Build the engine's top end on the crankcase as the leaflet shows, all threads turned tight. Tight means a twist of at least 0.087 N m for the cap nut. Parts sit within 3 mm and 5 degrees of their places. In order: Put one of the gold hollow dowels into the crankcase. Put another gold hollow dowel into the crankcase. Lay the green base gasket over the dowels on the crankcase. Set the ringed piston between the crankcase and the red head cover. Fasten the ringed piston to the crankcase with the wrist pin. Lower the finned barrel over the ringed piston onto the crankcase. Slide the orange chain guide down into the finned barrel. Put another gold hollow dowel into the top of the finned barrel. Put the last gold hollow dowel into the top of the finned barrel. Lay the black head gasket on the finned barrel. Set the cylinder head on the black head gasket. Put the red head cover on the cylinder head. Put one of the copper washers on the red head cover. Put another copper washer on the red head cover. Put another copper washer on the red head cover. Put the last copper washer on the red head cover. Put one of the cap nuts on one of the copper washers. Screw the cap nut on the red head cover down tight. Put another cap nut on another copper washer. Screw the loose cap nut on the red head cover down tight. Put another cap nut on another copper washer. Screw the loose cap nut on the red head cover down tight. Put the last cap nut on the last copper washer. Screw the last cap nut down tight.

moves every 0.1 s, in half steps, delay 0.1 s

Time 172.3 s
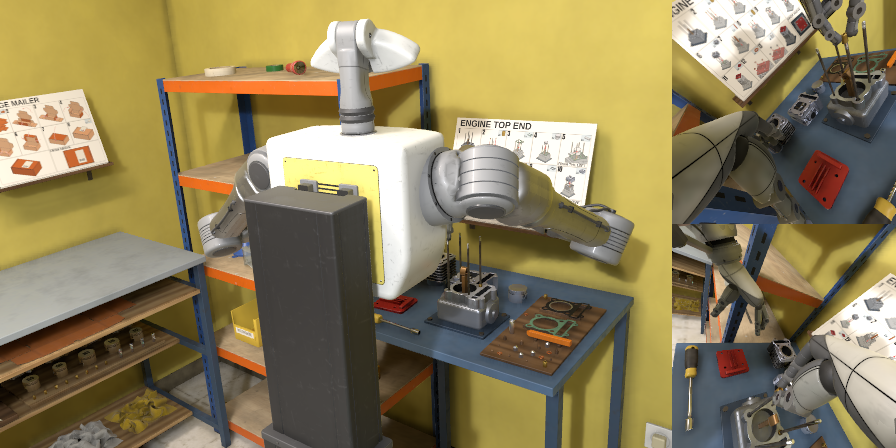C519 R560645641495600500492499600000t517540634i517562635m507548572r490545564e626623557 L517664673500600500411500454104t509510633i525388635m506387635r489387631e412634640

R501506498t499507498
R501506496t499507498
Rt499507498
Rt499507498
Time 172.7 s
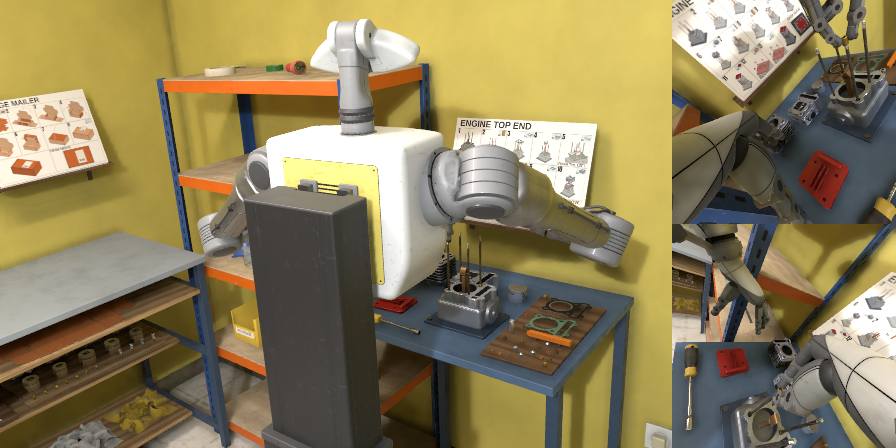C519 R560646641495600500492499600000t517540635i517562635m507548572r490545564e626624557 L517664673500600500411500454104t509510633i525388635m506387635r489387631e412634640

Rt499507498
Rt499507498
R499502497499500497500t499507498
R499508497499500496500t499507498
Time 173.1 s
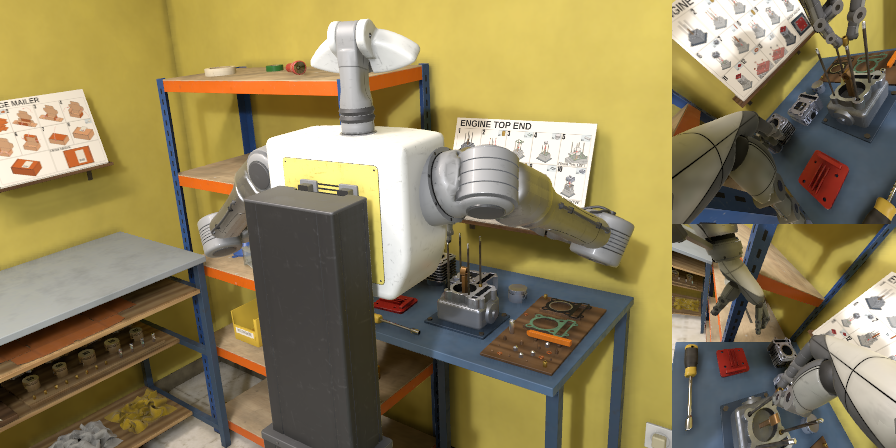C519 R560646641496600500492500600000t517540635i517562635m507548572r490545564e626624557 L517664673500600500411500454104t509510633i525388635m506387635r489387631e412634640

R499510497501500490500t499507498
R497508497501500484500t499507498
R495508496502500480500t499507498
R495508496502500480500t499507498
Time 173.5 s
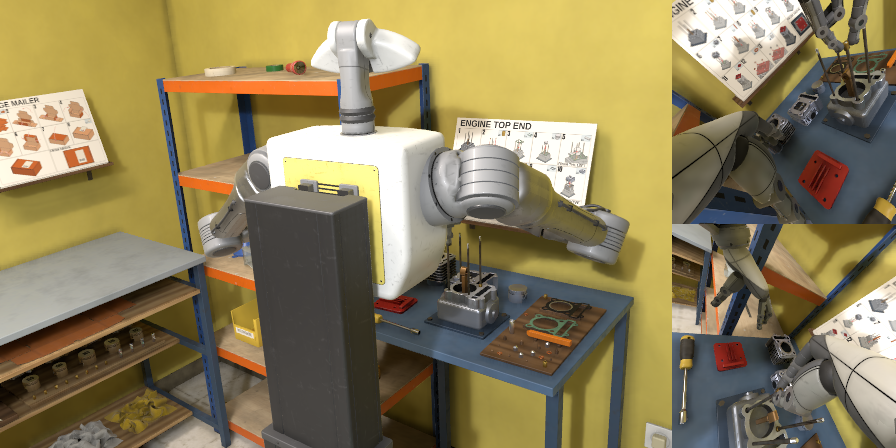C519 R560649641507600501492500600000t517540635i517561635m507548572r490545564e624623560 L517664673500600500411500454104t509510633i525388635m506387635r489387631e412634640

R495508496502500480500t499507498
R495508496503500478500t499507498
R495508496501500477500t499507498
R495508496500500479500t499507498
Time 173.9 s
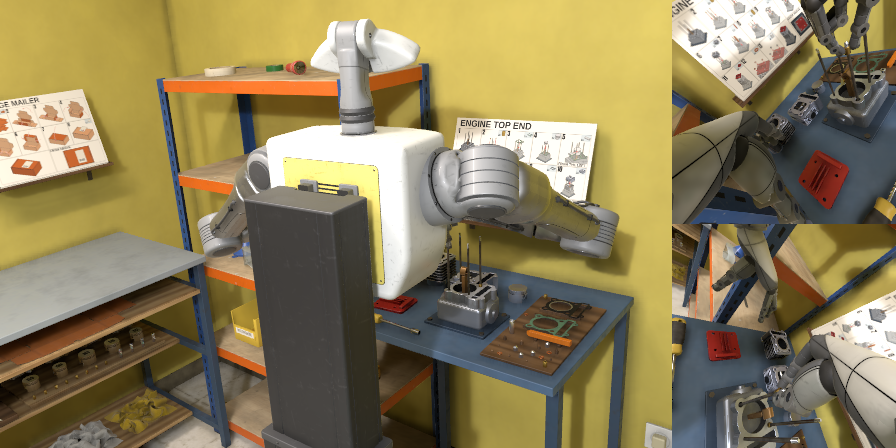C519 R559651641523597502492500600000t517540635i517561635m507548572r490545564e621622565 L517664673500600500411500453104t509510633i525388635m506387635r489387631e412634640

R497508497502498480500t499507498
R497510497502498480500t499507498
R495510496502500480500t499507498
R495508496502500480500t499507498
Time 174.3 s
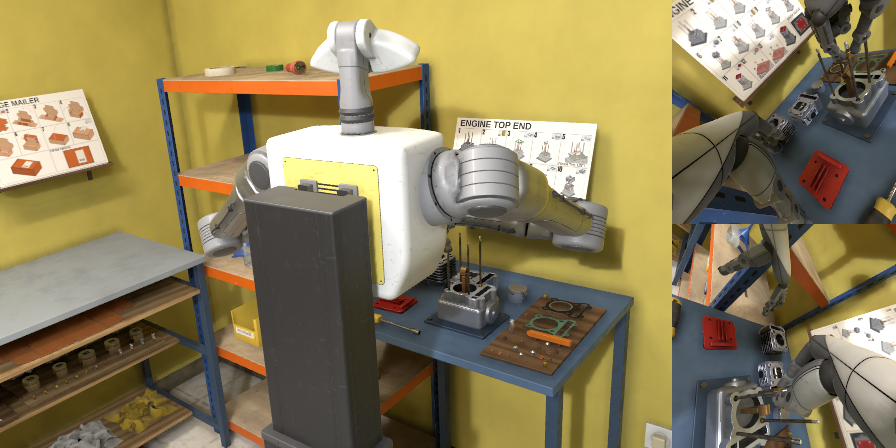C519 R559653641538593504491500600000t517540635i517561635m507548572r490545564e618621569 L517664673500600500411500453104t509510633i525388635m506387635r489387631e412634640

R497508497500500479500t499507498e484486524
R497510497500500479500t499507498
R497510497503500478500t499507498
R495510496502500480500t499507498
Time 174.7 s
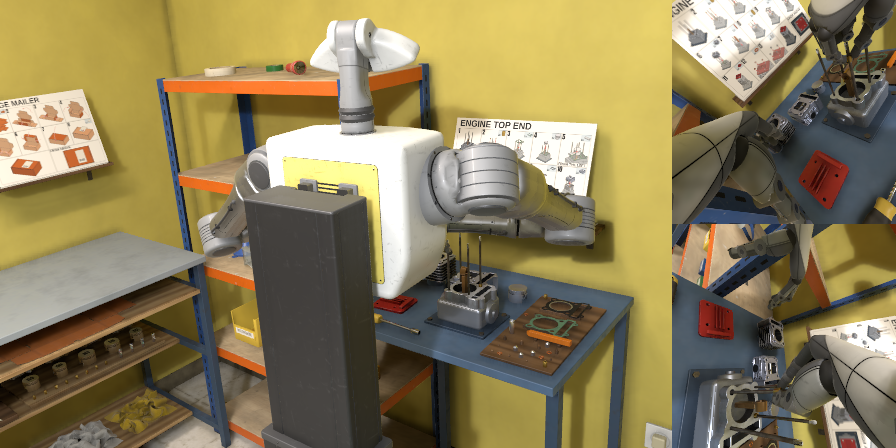C519 R559655641552585505491500600000t517540635i517561635m507548572r490545564e614619574 L517664673500600500411500453104t509510633i525388635m506387635r489387631e412634640

R497510497502500480500t499508498
R497510497500500479500t499508498
R497510497500500479500t499508498
R497510497502500480500t499507498
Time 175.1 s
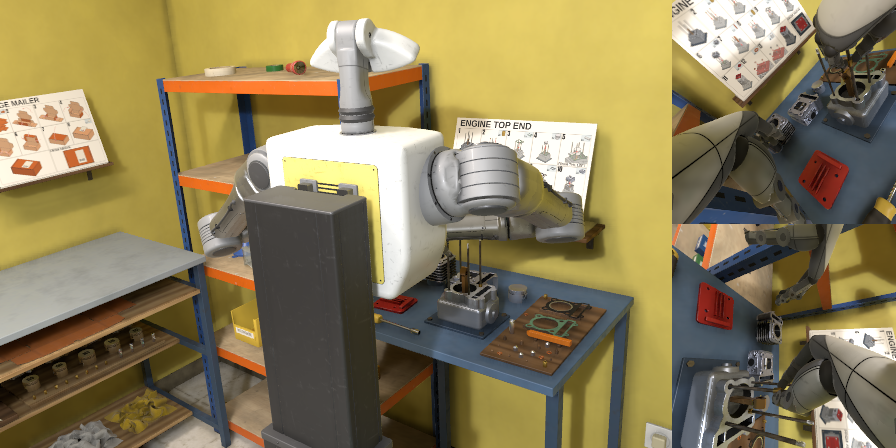C519 R559657641565576505491500600000t517540635i517561635m507548572r490545564e609618578 L517664673500600500411500454104t509510633i525388635m506387635r489387631e412634640

R497514497502500480500t499508498
R497520497502500482500t499507497
R499530497502500488500t499508497
R499546497t499508497e490514499
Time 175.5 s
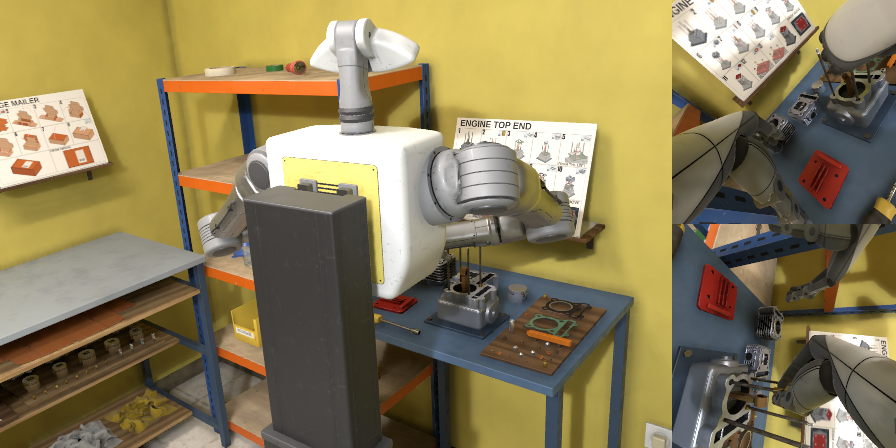C519 R558662641574567506492500600000t517540635i517561635m507548572r490545564e605619580 L517664673500600500411500454104t509510633i525388635m506387635r489387631e412634640

R499556496t499508498e493516496
R501558496t499508498
R501554498t498507498
R501548498t498508498
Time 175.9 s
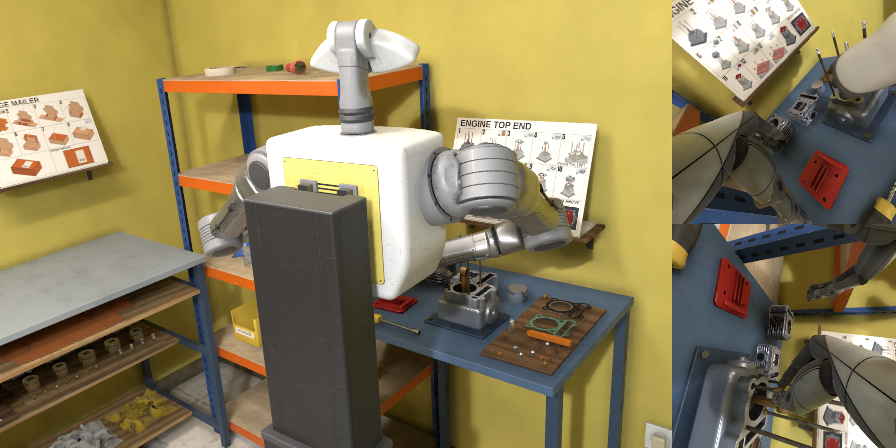C519 R558675641574566506492500600000t517540635i517561635m507548572r490545564e603624579 L517664673500600500411500454104t509510633i525388635m506387635r489387631e412634641

R499538496t498508498
R499528496t498508498
R501516498t499504499i500497499
R501504498t500499500i500499500
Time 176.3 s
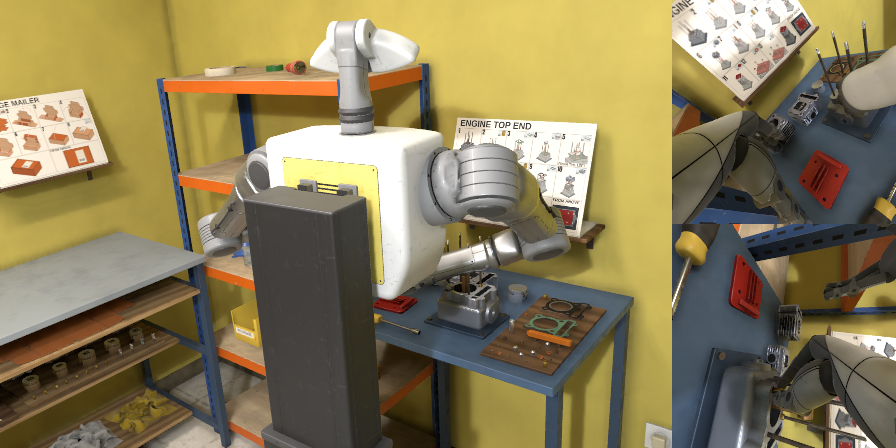C519 R558681641574567506492500600000t517540635i517561635m507548572r490545564e602627577 L517664673500600500411500453104t509510633i525388635m506387635r489387631e412634640

Ri500501500
Rt500499500
Ri500501500
Rt500499500i500502500
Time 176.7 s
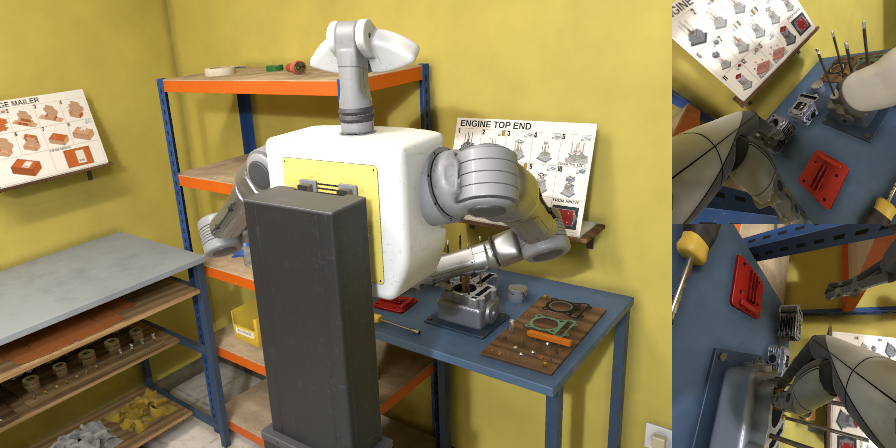C519 R558681641574567506491500600001t516538635i517562635m507548572r490545564e602627577 L517664673500600500411500454104t509510633i525388635m506387635r489387631e412634640

Rt499495499i499506500
Ri499507500m500499503r500499504
Rt499497499i499505500m500499506r500499505
Ri500501500r500499506
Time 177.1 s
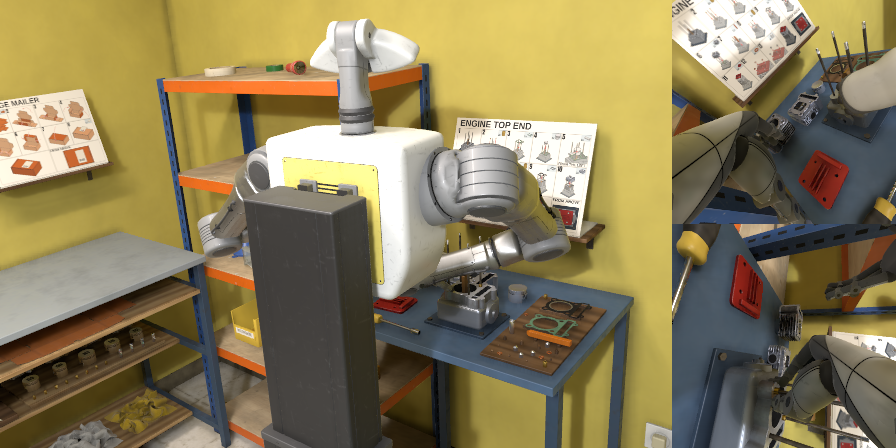C519 R558681641574567506491500600008t516533634i516569635m507547575r490544567e602627577 L517664673500600500411500454104t509510633i525388635m506387635r489387631e412634640

R501490496i500499500m499500505
R501474496i500498500m499500502r500500502e504484508
R501454498m499501502r500500501e506476513
R499438497e508472513
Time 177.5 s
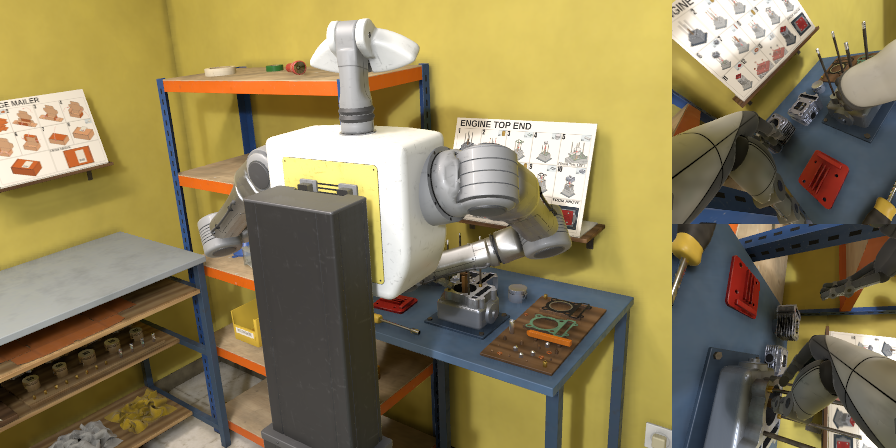C519 R558676641574567507491500600007t516534634i517567636m507546579r490544571e603624578 L517664673500600500411500454104t509510633i525388635m506387635r489387631e412634640

R501426498e510470514
R501422498e510468516
R501422496e508468515
R501420496e506468515
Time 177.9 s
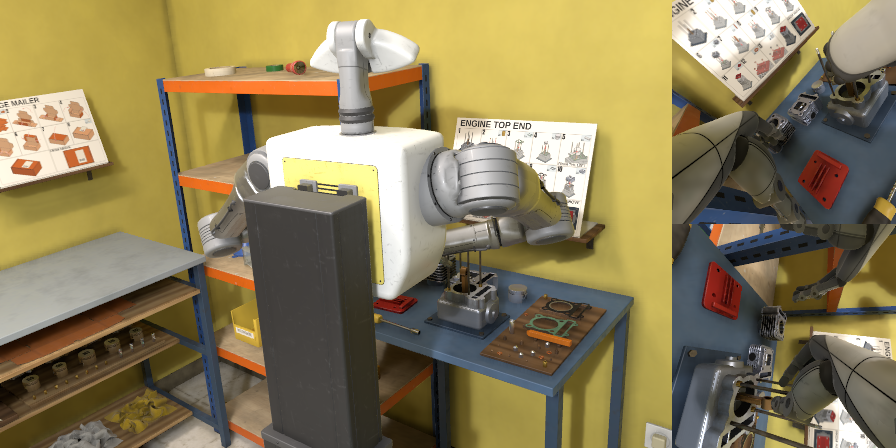C519 R558660641574567507491500600007t516534634i517567635m506547580r490544571e606618581 L517664673500600500411500454104t509510633i525388635m506387635r489387631e412634641

R499422497e503466516
R499426497e504454520
R501438498e506436525
R501458498e505438523
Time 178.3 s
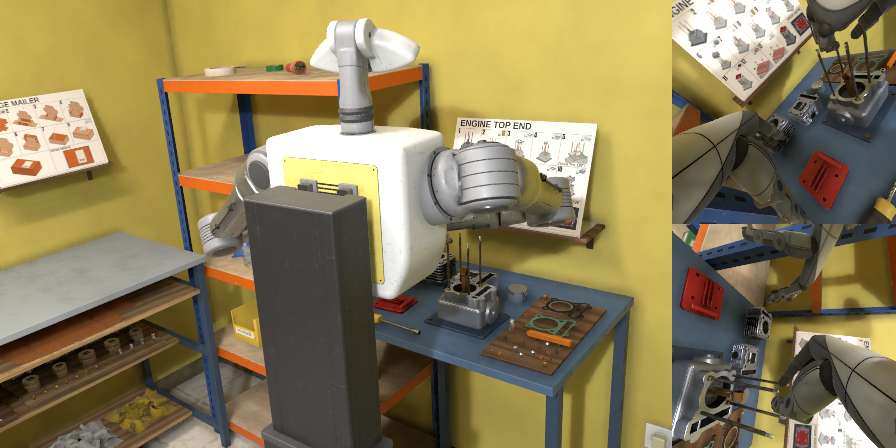C519 R558644641574567507491500600007t516534634i517567635m506547580r490544571e607607585 L517664673500600500411500454104t509510633i525388635m506387635r489387631e412634640

R501474496e503454516
R501486496e501468511
Re499476508
R499496497e500480506
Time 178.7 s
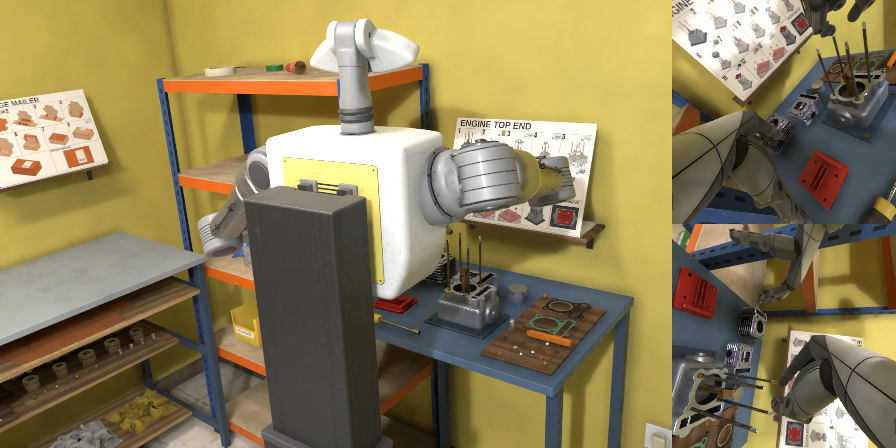C519 R558641641574567507491500600007t516534634i517567635m506547580r490544571e608599588 L517664673500600500411500454104t509510633i525388635m506387635r489387631e412634640

Re498484506
hold
hold
R501498496
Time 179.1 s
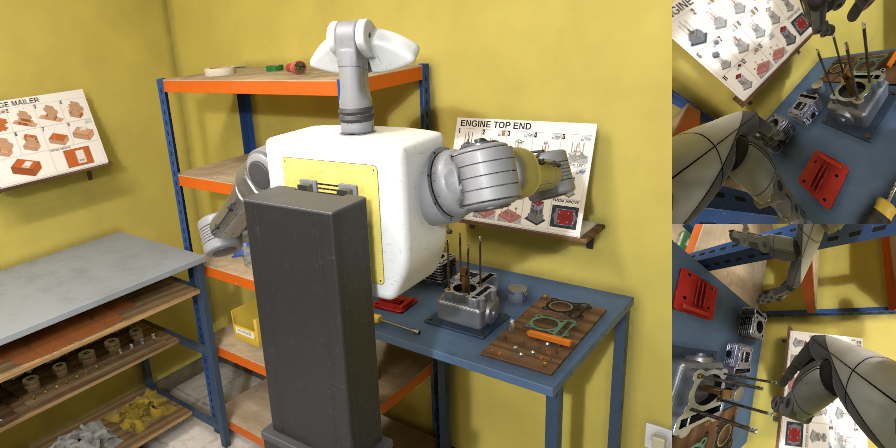C519 R558641641574567506491500600007t516534634i517567635m506547580r490544571e608597589 L517664673500600500411500454104t509510633i525388635m506387635r489387631e412634640

hold
R501498496
hold
R501498496
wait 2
R501498496 L503514484500494500500
L505532470500486500500
L507550458502480501500
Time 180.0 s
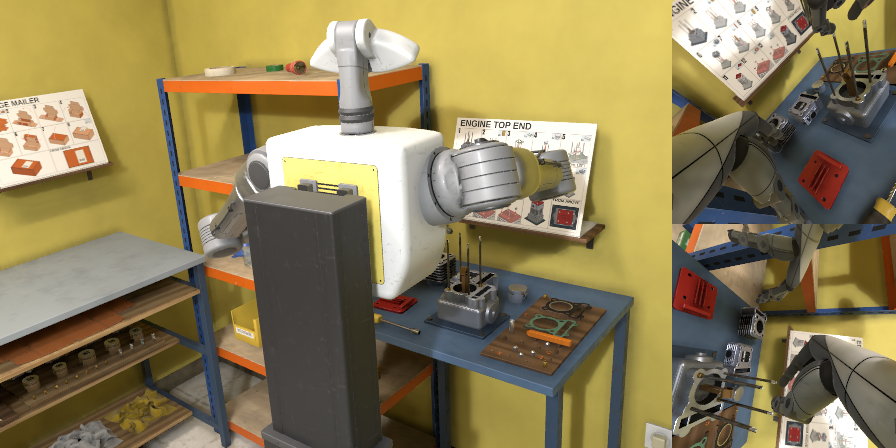C519 R559641641574567506491500600007t516534634i517567635m506547580r490544571e608597588 L517666672500600499413500451104t509510633i525388635m506387635r489387631e413638637

L508560450502476501500
L508552456500478500500
L506536468500486500500
L501518484502494501500
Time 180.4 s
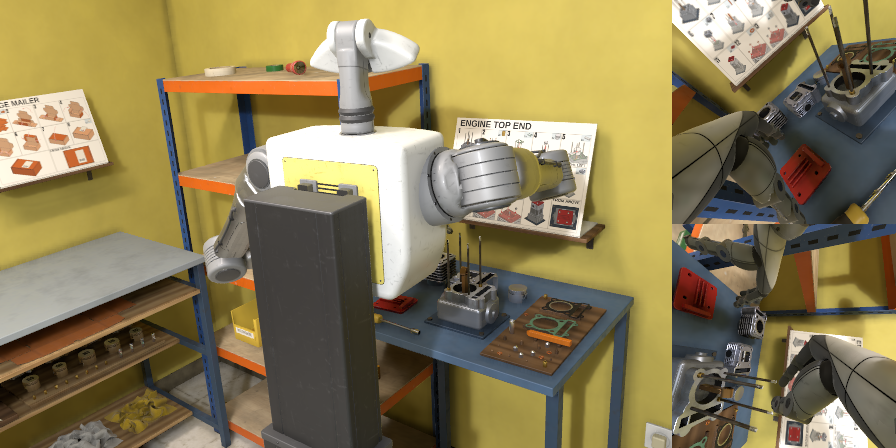C519 R559641640574567506491500600007t516534634i517567635m506547580r490544571e608597588 L519678663500600499422500437104t509510633i525388635m506387635r489387631e416650626

L500504494
hold
L501498498500500500500
hold
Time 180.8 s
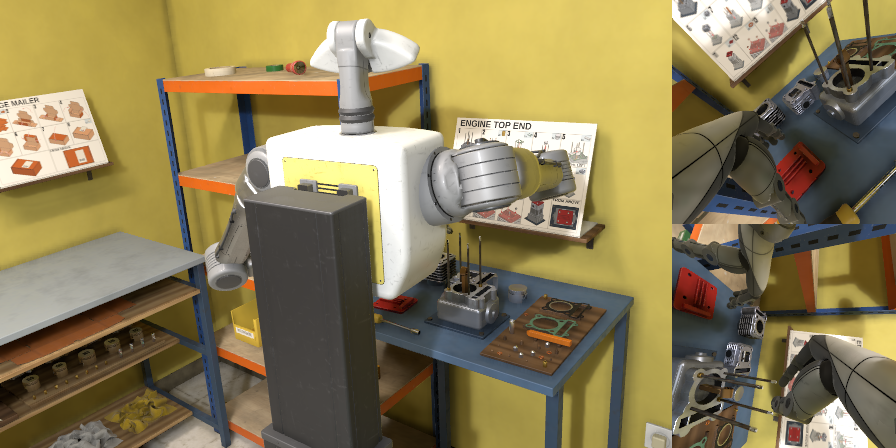C519 R559641640574567506491500600007t516534634i517567635m506547580r490544571e608597588 L519679662500600500423500436104t509510633i525388635m506387635r489387631e416650625

hold
Rt500499501i500502501
Rt498490502i499513502
Rt496475502i499529502
Rt494463500i499534500
Rt495469498i500532497
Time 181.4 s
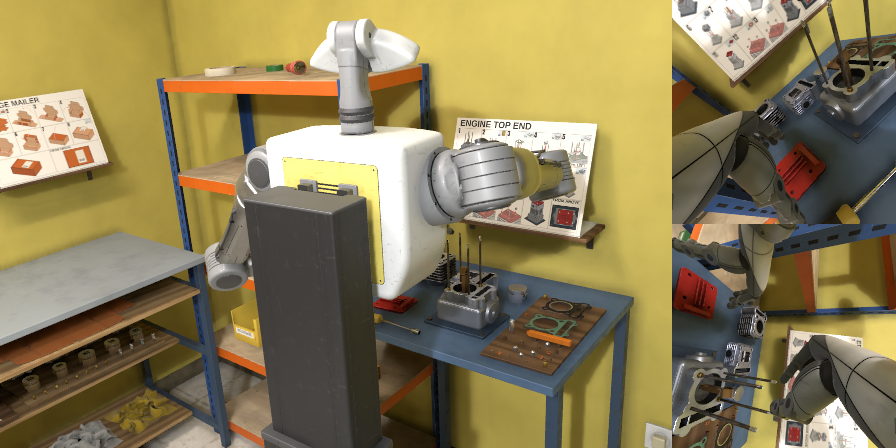C519 R559641640574567506491500600033t513518636i516587638m506547580r490544571e608597588 L519679662500600500423500436104t509510633i525388635m506387635r489387631e416650625

Rt497478496
Rt499490498
hold
hold
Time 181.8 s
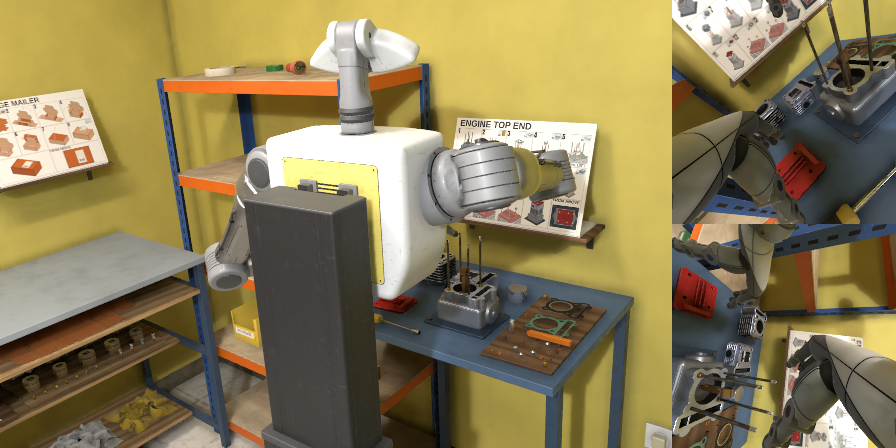C519 R559641640574567506491500600072t509490633i516610635m506547580r490544571e608597588 L519679662500600500423500436104t509510633i525388635m506387635r489387631e416650625

B503500500
B514500500
B526499500
B534499501
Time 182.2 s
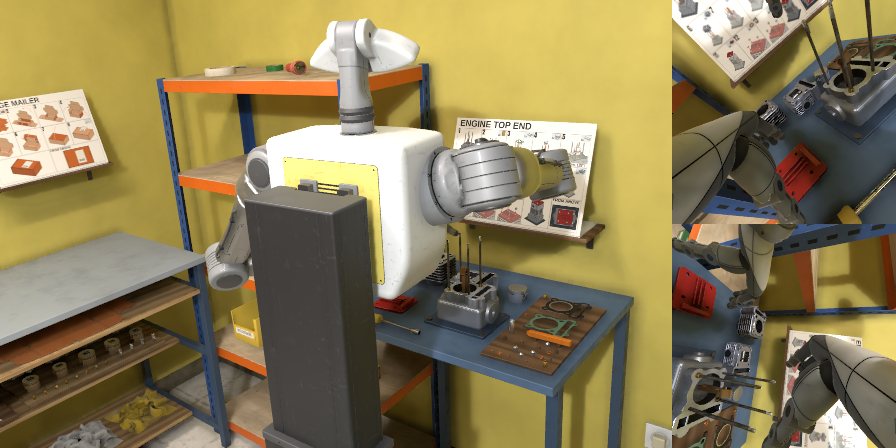C519 R559640641574567507491500600073t509490633i516610635m506547580r490544571e610597590 L520679663500600500423500436104t509510633i525388635m506387635r489387631e418650627

B535499501
B528499500
B515499500
hold
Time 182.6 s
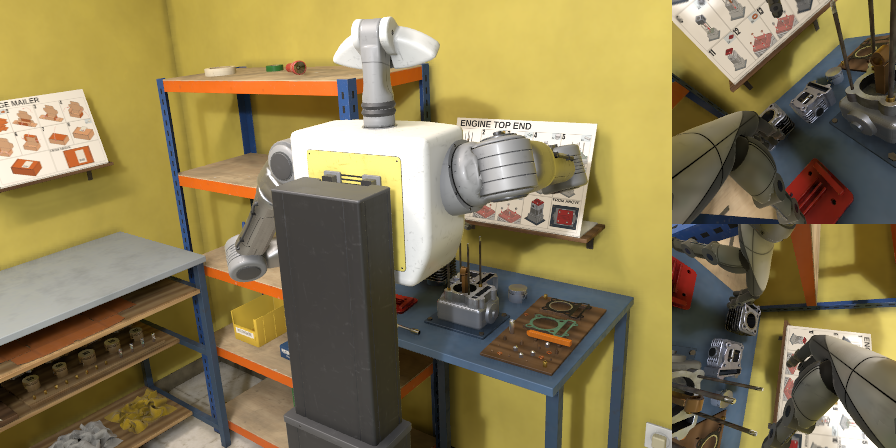C519 R571642655574567506491501600073t509490633i516610635m506547580r490544571e619597602 L531680677499600499423499436104t509510633i525388635m506387635r489387631e427650638

hold
hold
hold
hold
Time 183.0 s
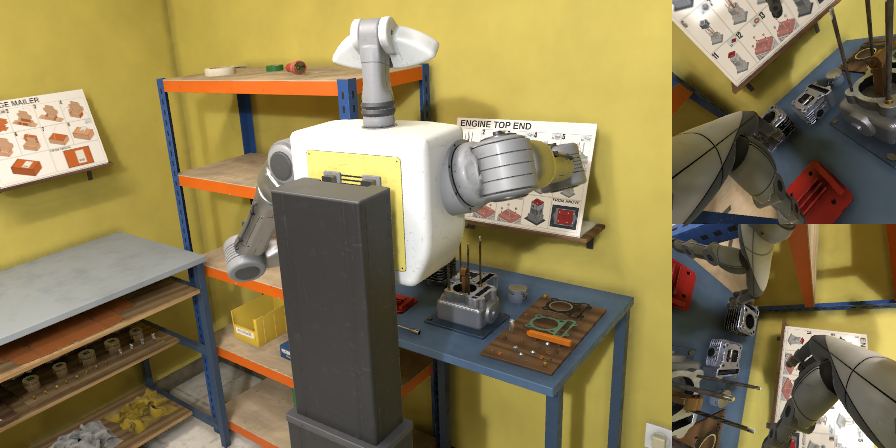C519 R569640653574567507491500600073t509490633i516610635m506547580r490544571e619597602 L529679674500600500423500436104t509510633i525388635m506387635r489387631e427650638

hold
R500496494500500500500
hold
hold
